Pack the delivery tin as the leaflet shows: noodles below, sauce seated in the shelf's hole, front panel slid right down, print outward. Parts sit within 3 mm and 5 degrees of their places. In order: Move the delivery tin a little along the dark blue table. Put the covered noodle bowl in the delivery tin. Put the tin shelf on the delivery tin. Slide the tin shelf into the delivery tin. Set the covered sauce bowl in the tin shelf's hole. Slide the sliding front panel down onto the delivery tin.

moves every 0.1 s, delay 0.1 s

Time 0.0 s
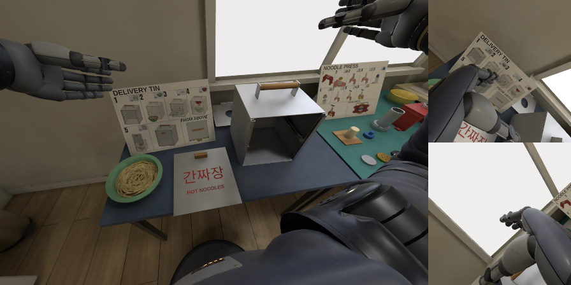C549 R563510344426520565563485576096t515488623i521606624m504606625r487607622l472604602e624574296 L452529322570538561572462441096t515512623i521394624m504394625r487393622l472396602e381553254 E476548

hold
R500498500 L500498500
R500494500e500494500 L500494500e500494500
R500488500e500488500 L500488500e500487500
R500482499e500482500 L500482499e500482500
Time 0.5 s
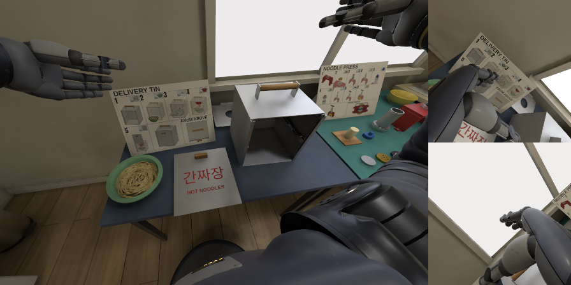C549 R563510344426520565563485576096t515488623i521606624m504606625r487607622l472604602e624573296 L452529322570538561572462441096t515512623i521394624m504394625r487393622l472396602e381553254 E476548

R500477499e501477500 L500477499e501479501
R500475500e501474500 L500474500e501476502
R500478500e500477500 L500478500e500478501
R500480500e500480500 L500481500e500480500
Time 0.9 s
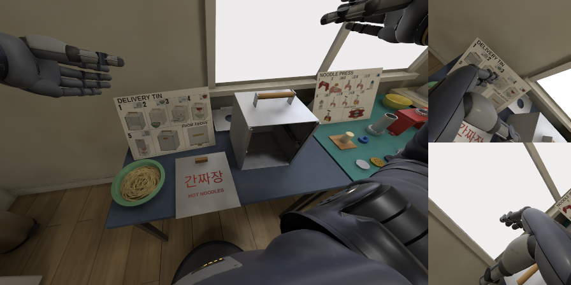C549 R563509344426520565563485576096t515488623i521606624m504606625r487607622l472604602e625572296 L453527322570538561572462441096t515512623i521394624m504394625r487393622l472396602e381552254 E476548

R500480500e500480500 L500481500e500481500
R500481500e500481500 L500481500e500481500
R500482500e500482500 L500482500e500482500
R500482500e500483500 L499482500e500483500
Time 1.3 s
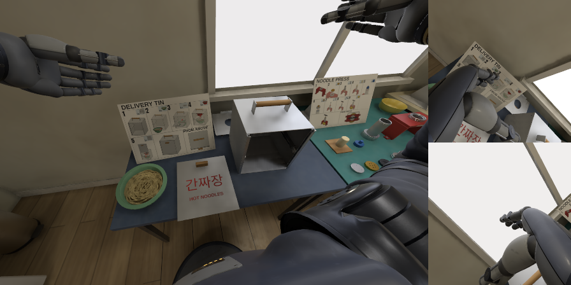C549 R563508344426520565563485576096t515488623i521606624m504606625r487607622l472604602e625572296 L453527322570538561572462441096t515512623i521394624m504394625r487393622l472396602e381552254 E476548

R499481500e500481500 L500481500e500481500
R499480499e500480500 L500480499e500480500
R500480499e500480500 L500480499e500480499
R500481500e500481500 L500481500e500481500
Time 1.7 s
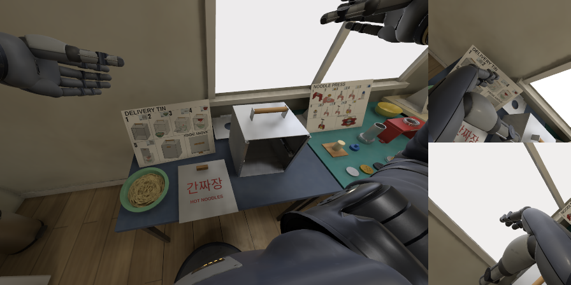C549 R563508344426520565563485576096t515488623i521606624m504606625r487607622l472604602e625572296 L453527322570538561572462441096t515512623i521394624m504394625r487393622l472396602e381552254 E476548

R500482500e500482500 L500482500e500482500
R500483500e499483500 L500483500e500483500
R500481500e499482500 L500481500e500481499
R500480500e499481500 L500481500e499480499
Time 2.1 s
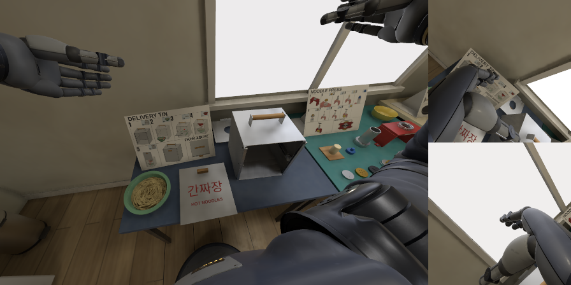C549 R563509344426520565563485576096t515488623i521606624m504606625r487607622l472604602e625572296 L453528322570538561572462441096t515512623i521394624m504394625r487393622l472396602e381553254 E476548

R500484499e498485500 L500484499e499482498
R500490499e499491500 L500489500e499488498
R500495500e499495500
hold
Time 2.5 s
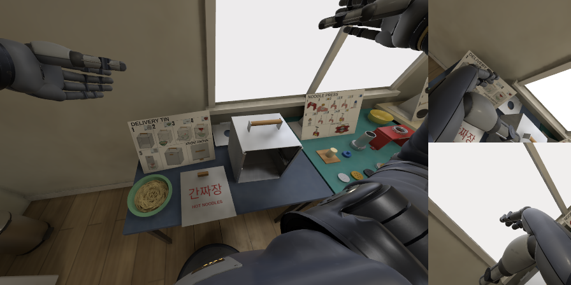C549 R563510344426520565563485576096t515488623i521606624m504606625r487607622l472604602e624574296 L453529322570538561572462441096t515512623i521394624m504394625r487393622l472396602e381553254 E476548

L500499500
hold
hold
R501506506499499497500t500507501i500493501m500492500r500493500l500495503
R503514514498497493500t500512501i500488501m500488500r500488500l500491505
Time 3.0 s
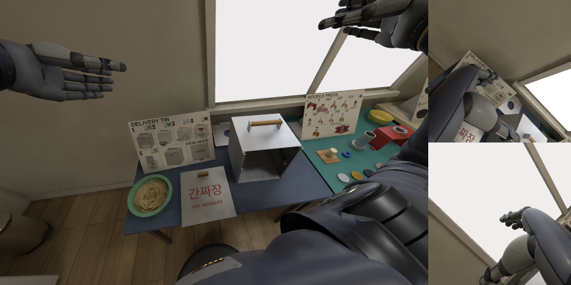C549 R563511345426520565563485576096t515488623i521605624m504606625r487606622l472604602e624575296 L452529322570538561572462441096t515512623i521394624m504394625r487393622l472396602e381553253 E476548

R504522523496495488500t500512501i500487501m500488500r500488500l501491504
R506528529495494485500t500512500i500489500m500488500r500488500l501490504
R505531529494494484500t500512500i500489500m500488500r500488500l500492503
R504532528494494484500t500512500i500490500m500488500r500488500l500490502
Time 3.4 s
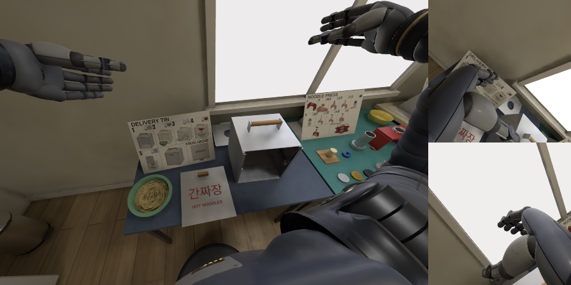C549 R565522355427538557553479582069t515504624i521588626m504589625r488590622l473592608e622581294 L453529322570538561572462441096t515512623i521394624m504394625r487393622l472396602e381553253 E476548

R503533527495493484500t500505500i500499500m500499500r500495500l500494500
R502534525495493484500t501515498i500494499m500497499r500496500l500495500
R501534524495494484500t500501500i500499500m500499500e504496494
R501533523495494484500t500511498i500492499m500493499
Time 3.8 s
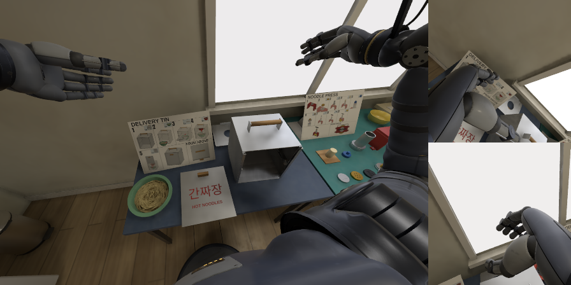C549 R566538366434560545538475589048t516518624i521580625m504582625r488581622l472583609e623582292 L453529322570538561572462441096t515512623i521394624m504394625r487393622l472396602e381553253 E476548

R500533520494494484500t499495500i500499500m500498500
R499533518494494484500
R498533517495494484500t500494501
R497533515495494484500
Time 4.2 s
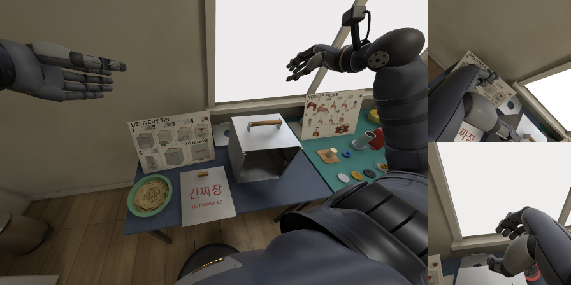C549 R566553375447578534523475594048t515515624i521578625m504579625r488580622l472582610e625578291 L453529322570538561572462441096t515512623i521394624m504394625r487393622l472396602e381553253 E476548

R497532512495494484500i500501500
R496531509495494484500
R495530507495493484500
R495529505495493484500
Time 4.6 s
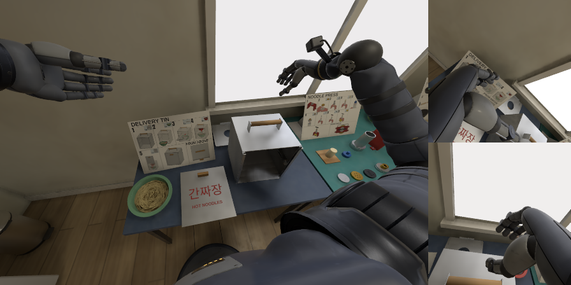C549 R565568379465591523507478597050t515514624i521579625m504579625r488580622l472582610e627570293 L453529322570538561572462441096t515512623i521394624m504394625r487393622l472396602e381553253 E476548

R494528501495494484500
R493527498495494484500
R492526494494494484500
R491526491495494485500
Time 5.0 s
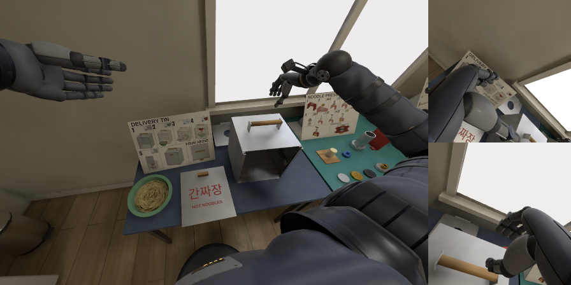C549 R563581379487598513493486599050t515514624i521579625m504579625r488580622l472582610e627560295 L453529322570538561572462441096t515512623i521394624m504394625r487393622l472396602e381553253 E476548

R492522489497496491500
R494517488499498496500
R497509492
hold
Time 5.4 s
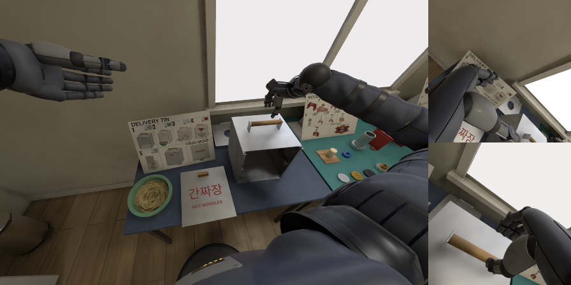C549 R561590374499600509486491599050t515514624i521579625m504579625r488580622l472582610e627558296 L453529322570538561572462441096t515512623i521394624m504394625r487393622l472396602e381553253 E476548

hold
hold
R499505500
R500512500
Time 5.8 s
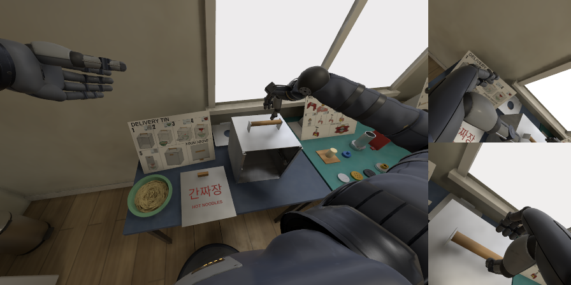C549 R560591374499600509486491599050t515514624i521579625m504579625r488580622l472582610e627559296 L453529322570538561572462441096t515512623i521394624m504394625r487393622l472396602e381553253 E476548

R500518500
R499520501
R499520501e501497499
R500519500e500499499
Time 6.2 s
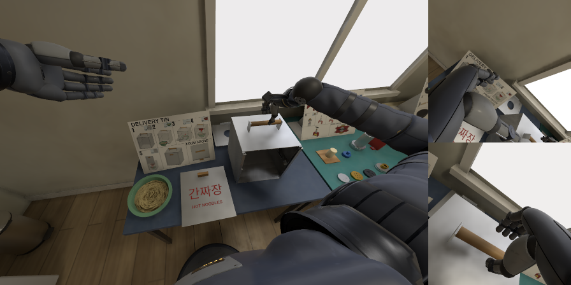C549 R560599374499600509486491599050t515514624i521579625m504579625r488580622l472582610e627559295 L452529322570538561572462441096t515512623i521394624m504394625r487393622l472396602e381553253 E476548

R500517500
R500514500
R500509500
hold
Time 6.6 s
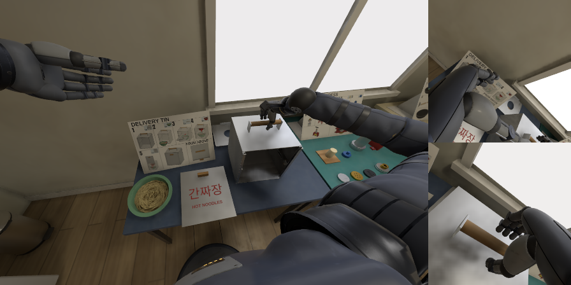C549 R560606374499600509486491599050t515514624i521579625m504579625r488580622l472582610e627560295 L453529322570538561572462441096t515512623i521394624m504394625r487393622l472396602e381553253 E476548

hold
hold
Rt500505500i500495500m500496500r500495500l500497500
hold
Rt500505500i500495500m500496500r500495500l500497500
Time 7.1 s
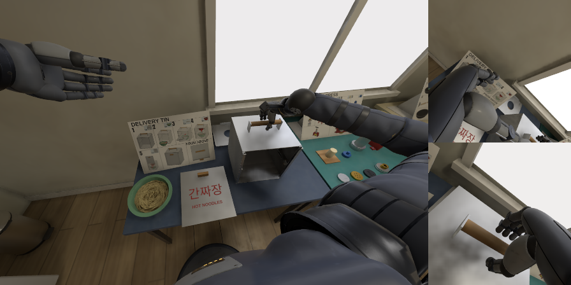C549 R560605375499600509486491599043t515518624i521576625m504576625r488576622l472580610e627560295 L453529322570538561572462441096t515512623i521394624m504394625r487393622l472396602e381553253 E476548

Rt500504500i500496500m500496500r500495500l500497500
Rt500504500i500496500m500496500r500495500l500497500
Rt500504500i500496500m500496500r500495500l500497500
Rt500504500i500496500m500496500r500495500l500496500
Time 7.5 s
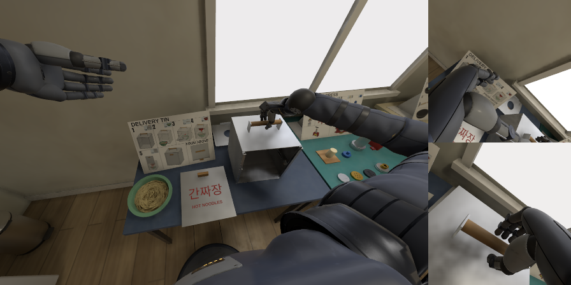C549 R560605375499600509486491599033t515523624i521570625m504572625r488570622l472576610e628560295 L453529322570538561572462441096t515512623i521394624m504394625r487393622l472396602e381553253 E476548

Rt500504500i500496500m500496500r500495500
Rt500504500i500496500m500496500r500495500l500496500
Rt500504500i500496500m500496500r500495500l500496500
Rt500504500i500496500m500496500r500495500l500495500
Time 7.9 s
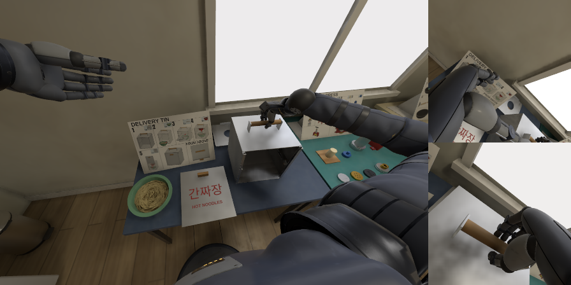C549 R560605375499600509486491599024t515527624i521565625m504567625r488564622l472571610e627560295 L453529322570538561572462441096t515512623i521394624m504394625r487393622l472396602e381553253 E476548

Rt500504500i500496500m500496500r500494500l500494500
Rt500504500i500495500m500496500r500500499l500494500
Rt500499500i500495500m500496500l500494500
R500500499i500501500m500496501l501494500
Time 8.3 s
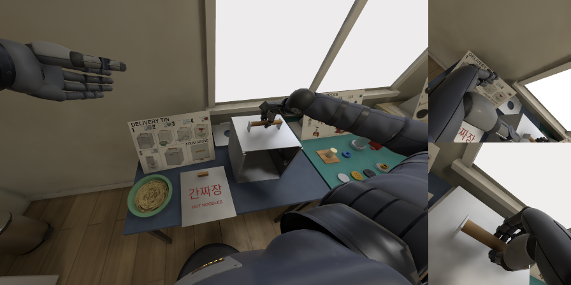C549 R560605375499600509486491599018t515529625i521562626m504562625r487563622l472564610e628560295 L453529322570538561572462441096t515512623i521394624m504394625r487393622l472396602e381553253 E476548

Rt500509498i500496499m500499500r500499500
Rt501522493i499490496m500496497r500498500
Rt503531488i499484494m500493496r500497499
Rt504532487i499482493m500491496r501495498l500497499
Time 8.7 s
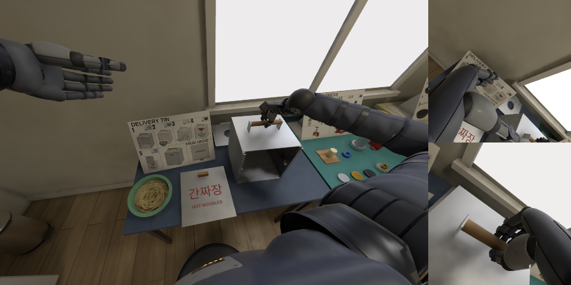C549 R560606374499600509486491599014t515532624i521561625m504562625r487563621l473560610e627560295 L453529322570538561572462441096t515512623i521394624m504394625r487393622l472396602e381553253 E476548

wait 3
Rr500496499
hold
R500498499
R500497499
hold
hold
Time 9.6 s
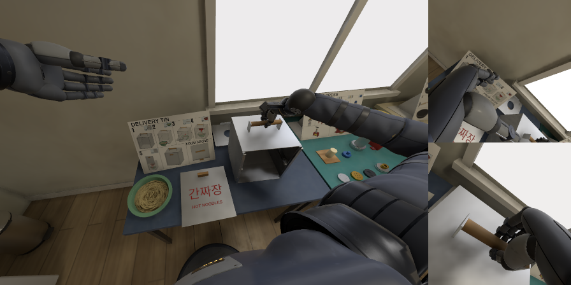C549 R560606374499600509486491599014t515532624i521561625m504561625r488563621l472559609e628560294 L453529322570538561572462441096t515512623i521394624m504394625r487393622l472396602e381553253 E476548

R500491499
R500484499
R500480497
R500481492501499500500
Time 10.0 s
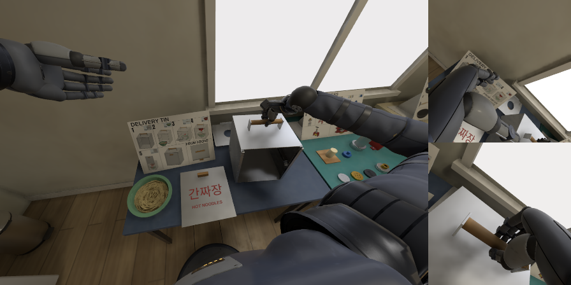C549 R560602373499600508486492599014t517532624i520562626m503561625r488561621l473557609e627561293 L452529322570538561572462441096t515512623i521394624m504394625r487393622l472396602e381553253 E476548

R501482485500498500500t501530486i500481492r500496499
R503487482500498500500
R502493484501498500500
R501497488500498500500
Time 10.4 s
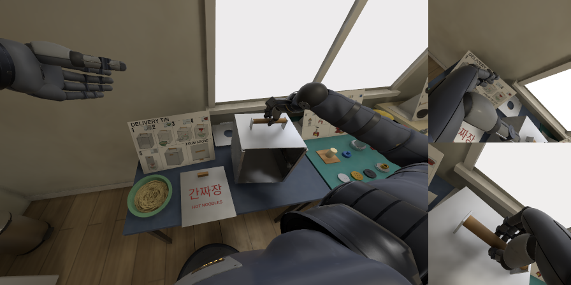C549 R562599368498600509483491598014t517532624i522562626m504561625r487561621l473557609e628571289 L453529322570538561572462441096t515512623i521394624m504394625r487393622l472396602e381553253 E476548

R501498491
R500500492500499500500
R500501494t500530487m501493497r501495498
R500502496
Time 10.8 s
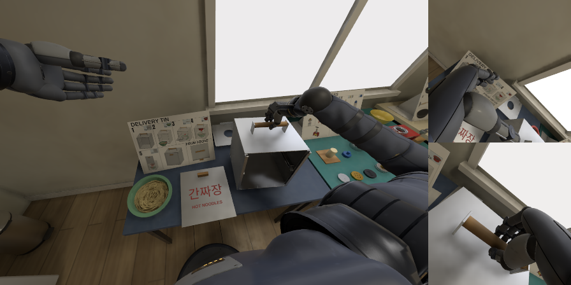C549 R562601365498600508482492598014t517532624i522562626m504561625r487561621l473557609e628575286 L453529322570538561572462441096t515512623i521394624m504394625r487393622l472396602e381553253 E476548

R499503497
R499503498
R499502498
R499502498
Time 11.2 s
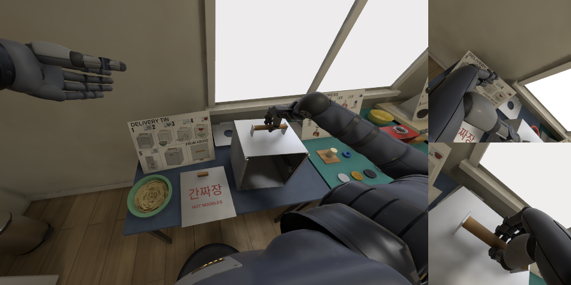C549 R562604364498600508482492598014t517532624i522562626m504561625r488561621l473557609e628577285 L453529322570538561572462441096t515512623i521394624m504394625r487393622l472396602e381553253 E476548

R499502498
R500503499t499530487
hold
R502502501500500500500
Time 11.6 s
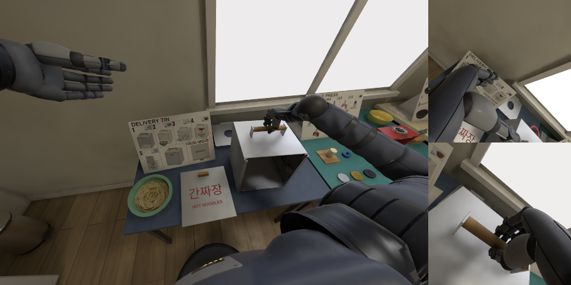C549 R562605365498600509482491598014t517532624i522561625m504561625r488561621l473557609e628577286 L453529322570537561572462441096t515512623i521394624m504394625r487393622l472396602e381553254 E476548

hold
hold
R501505500t498523491i498486495m500496498r500497499l501500500
Rt499508498i499495499m500499500r500499500l501500500
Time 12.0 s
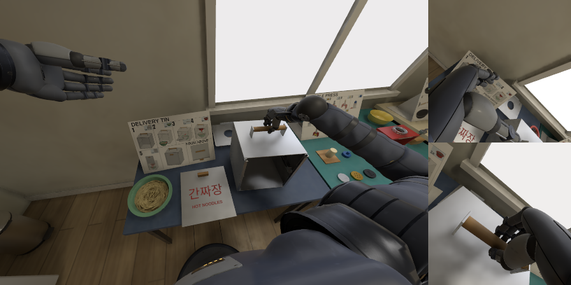C549 R562606365498600509481490598012t516533624i522560625m504560625r488560621l473557609e628577285 L453529322570538561572462441096t515512623i521394624m504394625r487393622l472396602e381553254 E476548

Rt501499500i500501500m500501500r500501500l500501500
Rt501497500i501504500m500503500r500503500l499502500
Rt501497500i501505500m500505500r500504500l499503500
Rt500499499i501506500m500505500r500505500l500504500
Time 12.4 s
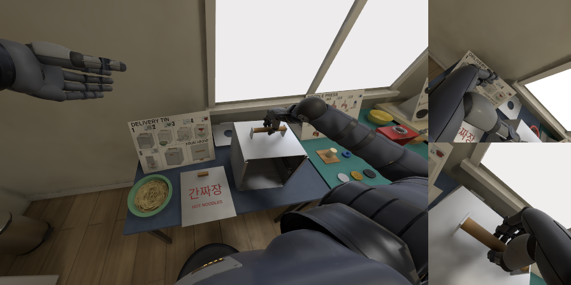C549 R562606365498600509482490598023t517525625i523563625m504563625r488563621l473560609e628578285 L453529322570538561572462441096t515512623i521394624m504394625r487393622l472396602e381553254 E476548

Rt499493499i500512500m500512500r500510500l500512501
Rt498493499i499509500r500510501l501512501
Rt497493499i498506500l500510500
Rt498499500m500502501r500503500l500507499
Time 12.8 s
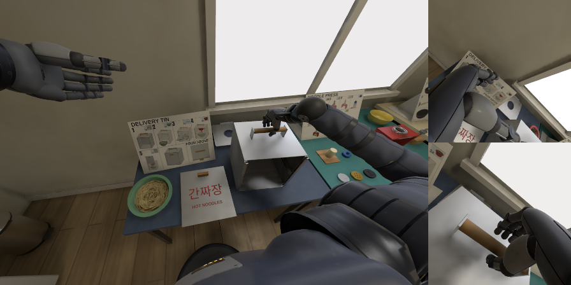C549 R562606365498600509482491598041t516518624i522574625m504574625r488573622l473572610e628578285 L453529322570538561572462441096t515512623i521394624m504394625r487393622l472396602e381553253 E476548

R500499499
R500493499
R500486500t500501500
R500477500
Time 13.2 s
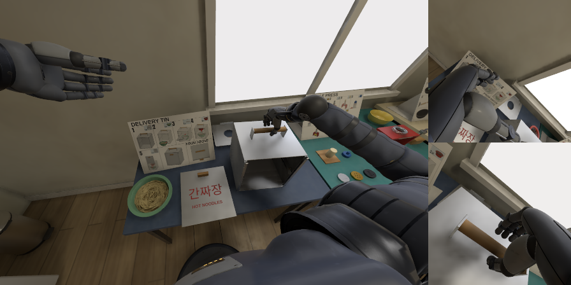C549 R562603365498600509482491598041t515519624i521574625m504575626r488574621l473577609e628577286 L453529322570538561572462441096t515512623i521394624m504394625r487393622l472396602e381553253 E476548

R500472500
R500474500
R500482500e502487505
R500490500e501491503
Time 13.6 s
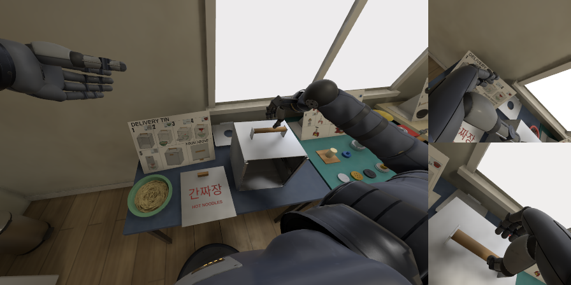C549 R562593365498600509482491598041t515519624i521574625m504575626r488574621l473577609e628572289 L453529322570538561572462441096t515512623i521394624m504394625r487393622l472396602e381553253 E476548

hold
hold
hold
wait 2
R500501500
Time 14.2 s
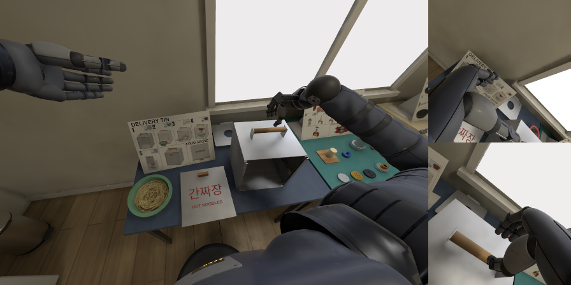C549 R562592365498600509482491598041t515519624i521574625m504575626r488574621l473577609e628572289 L453529322570538561572462441096t515512623i521394624m504394625r487393622l472396602e381553253 E476548

R500502500
R500501500
hold
hold
B496500496
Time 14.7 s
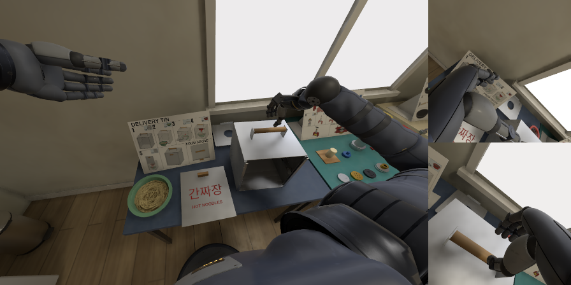C549 R562593365498600509482491598041t515519624i521574625m504575626r488574621l473577609e628572289 L453529322570538561572462441096t515512623i521394624m504394625r487393622l472396602e381553253 E476548

B485500483
B470501466
R505498495 B457502450
L507496492 B448503440
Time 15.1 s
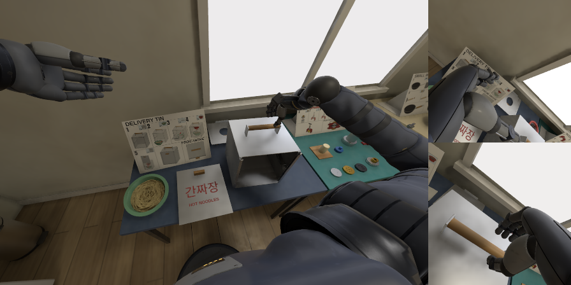C549 R563593364499600508482492598041t515519624i521574625m504575626r488574621l473577609e632572282 L453530322570538561571461442096t515512623i521394624m504394625r487393622l472396602e385553252 E476548

R504498494 B444503437
B446503440
L496501501 B454502448
B465501461
